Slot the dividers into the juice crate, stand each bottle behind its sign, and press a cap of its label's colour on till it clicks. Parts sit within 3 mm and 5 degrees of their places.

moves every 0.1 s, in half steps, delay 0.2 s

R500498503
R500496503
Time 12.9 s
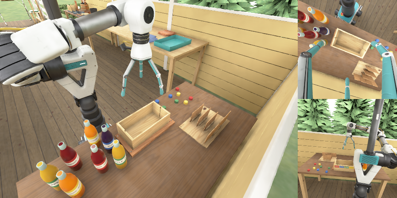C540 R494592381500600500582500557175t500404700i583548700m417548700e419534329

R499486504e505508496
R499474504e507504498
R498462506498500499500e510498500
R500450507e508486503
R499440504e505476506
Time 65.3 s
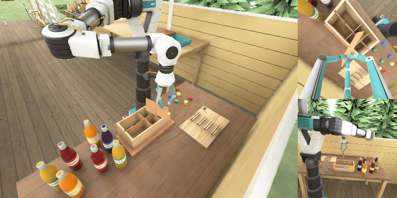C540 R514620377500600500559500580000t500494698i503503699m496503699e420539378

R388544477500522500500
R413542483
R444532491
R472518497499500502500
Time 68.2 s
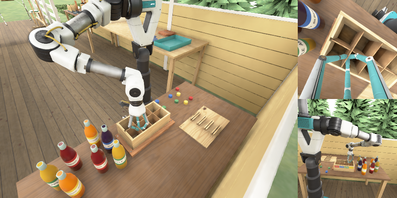C540 R489657371503600502574497567000t500494698i503503699m496503699e405547387

Rt500500501i500500501m500500501
Rt500499500i501500500m499500500
Rt500499500i501500500m499500500
Rt500499499i501500499m499500499
Rt500498499i502501499m498501499
Rt500490500i510505500m491504500
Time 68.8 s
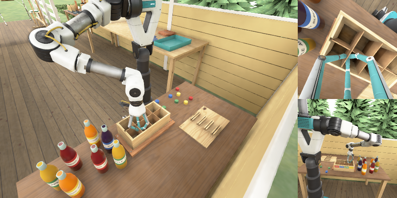C540 R489657371503600502574497567003t500491699i506505699m494505700e405547387

Rt500489501i511505500m490504500
Rt500494501i507503501m493503500
Rt500500501i505501501
R499486504i505501501
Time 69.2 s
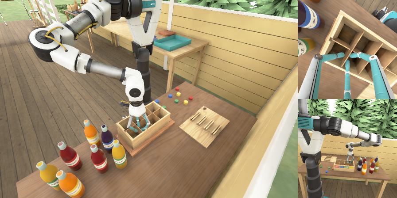C540 R489657371503600502574497567022t500480699i512509698m485509699e405547387

R499466504i506501501
R500446503500506500500i506501502
R500434503500518500500i502501501
R502430501499530502500i498500500
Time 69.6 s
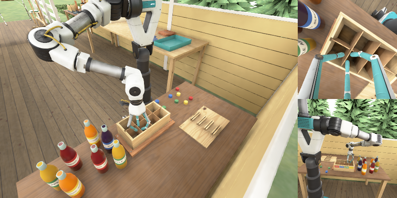C540 R489653371503600502574496567025t500482700i518509700m484509699e404546388

R500434503500538503500
R500436503500544503500
R500438503500546503500
R500438503500548503500
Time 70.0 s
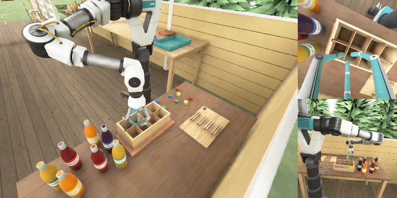C540 R489642371502600502586497551024t500482700i516509700m484509699e401542388

R502438504500548503500
R502436504499548502500
R500438503499548502500
R500438503499546502500
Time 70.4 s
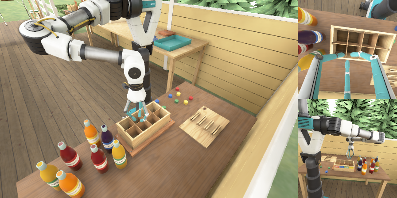C540 R489632371501600501597498526024t500482700i516509700m484509699e400540388

R500438503500546503500
R500438503500546503500
R502442504500546503500e496476499
R502448504499540502500
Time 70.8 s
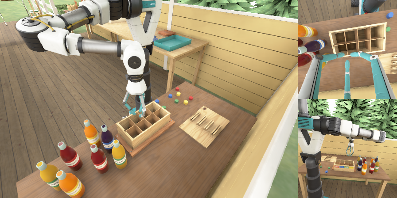C540 R489623371501600500600499499024t500482700i516509700m484509699e399537389

R500460503499530502500
R500472503500520500500
hold
hold
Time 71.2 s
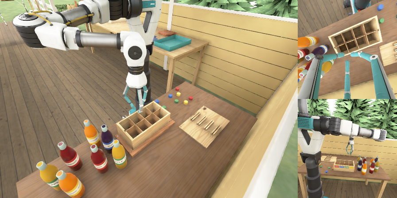C540 R489616371500600500598500480024t500482700i516509700m484509699e399534388

R499496504500502500500
hold
hold
hold
B497494500
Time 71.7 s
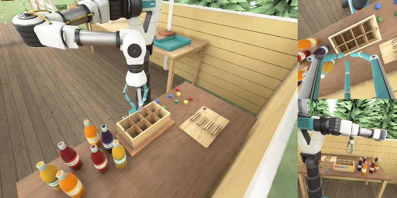C540 R489615371500600500597500478024t500482700i516509700m484509699e399534388

B491482500
R496498502 B484469500
B479459500
B475451500
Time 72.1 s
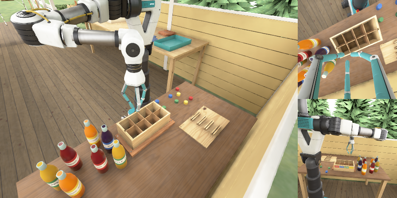C540 R483614371500600500597500478024t500482700i516509700m484509699e390534388

B473447500
B472447500
B474451500
B477457499
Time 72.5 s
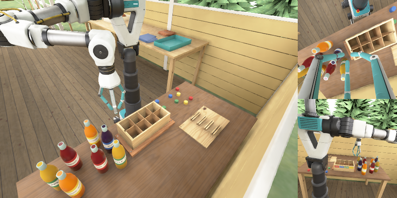C540 R455615366500600500597500478024t500482700i516509700m484509699e365534385

B481466499
B486476500
B493488500
hold
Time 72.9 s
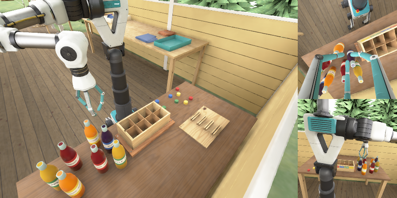C540 R436615364501600500597499477024t500482700i516509700m484509699e348534382

hold
hold
hold
hold
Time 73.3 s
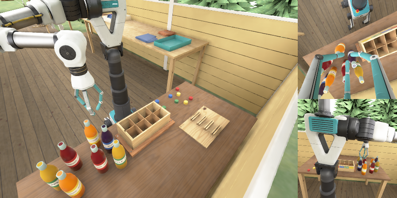C540 R438614365500600500597500478024t500482700i516509700m484509699e348534381

hold
hold
hold
hold
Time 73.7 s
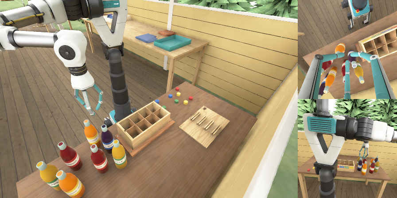C540 R436615364500600500597500477024t500482700i516509700m484509699e347534382

hold
R488500486500504500500t500497500i502501500m497502500
R475502467500512500500t500493500i505503500m494503500
R460504446500522500500
R452504433500532500500
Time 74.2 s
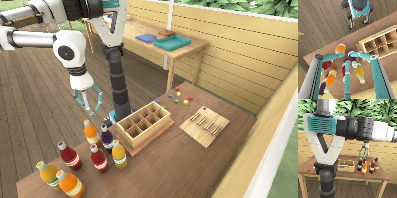C540 R436615363500600500597500476027t500480700i517510700m483510699e346534383

R449504428500540500500
R449504428499544502500
R451504432497546500500
R451506432497546500500
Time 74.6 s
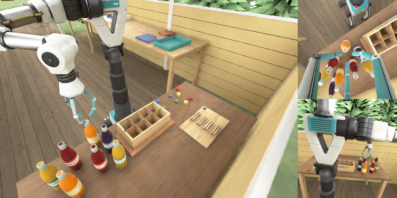C540 R428616352500600501591500459037t500475700i521512700m479512699e342533385

R449506428499546502500
R446506425500544500500
R447506427500536500500
R452508433497526500500
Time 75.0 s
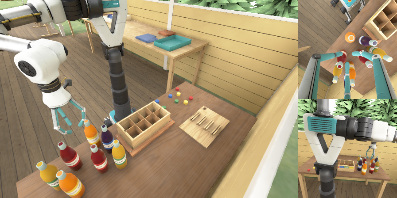C540 R419618340500600500577500437037t500475700i521512700m479512699e341533386

R467516454
R482522474
R493518492500502500500
hold
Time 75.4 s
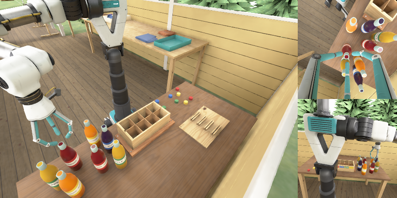C540 R412620329500600500568500426037t500475700i521512700m479512699e341533386

R500502503
hold
hold
hold
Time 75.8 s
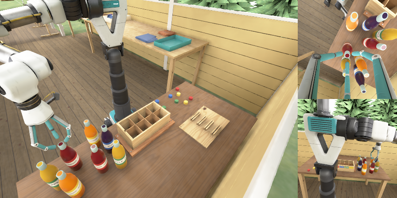C540 R412622329500600500567500426037t500475700i521512700m479512699e341534386

hold
hold
R499496502
hold
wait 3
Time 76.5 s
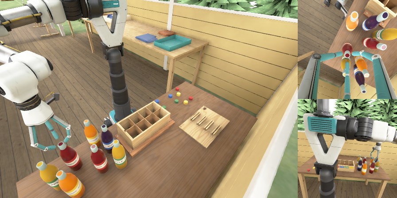C540 R411622328500600500567500426037t500475700i521512700m479512699e341534386

R502510504
R501524506
R501536506
R500538503e505504496
R500536503
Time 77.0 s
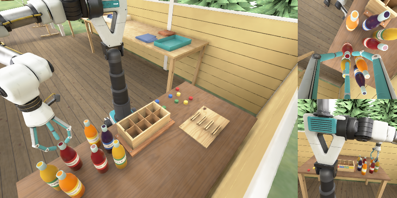C540 R411625329500600500567500426037t500475700i521512700m479512699e341535386

R500532503
R502522504
hold
hold
